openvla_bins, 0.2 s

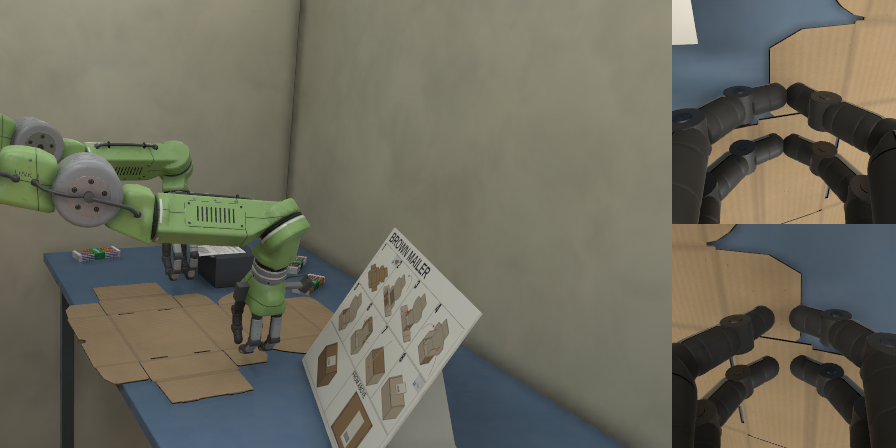R -153 209 1379, -25 82 51, 43 57 -70, 8, tips 18 -13 146, 18 11 146, -18 11 146, -18 -11 146. L -341 112 1697, 8 99 -6, 49 -9 -87, 0, tips 18 8 144, 18 -6 143, -18 -7 143, -18 7 143. Base. Camera 603, 9 -97 -25

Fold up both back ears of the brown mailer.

128 145 134 128 128 128 26 128 128 128 128 128 128 128 128 128 128 128 128 127 145 133 128 128 128 26 128 129 129 128 127 129 128 126 129 128 130 129 128 128 128
